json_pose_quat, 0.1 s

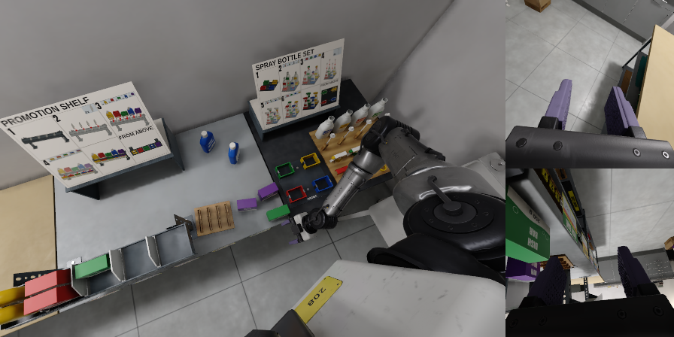R 151 -192 923, 19 54 -82, -94 34 0, 66. L 130 758 1282, 6 88 -46, 99 1 13, 44. Base. Head -40 69. Camera 203 -36 1799, 28 -23 -93, -65 -76 0
{"right": {"position": [0.151, -0.192, 0.923], "rotation": [0.247, -0.547, 0.780, 0.175], "gripper": 0.066}, "left": {"position": [0.130, 0.758, 1.282], "rotation": [0.327, -0.579, -0.629, -0.403], "gripper": 0.044}, "base": [0.000, 0.000, 0.000], "head": [-0.701, 1.200]}

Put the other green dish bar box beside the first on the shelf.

{"right": {"position": [0.181, -0.203, 0.930]}, "head": [-0.700, 1.200]}
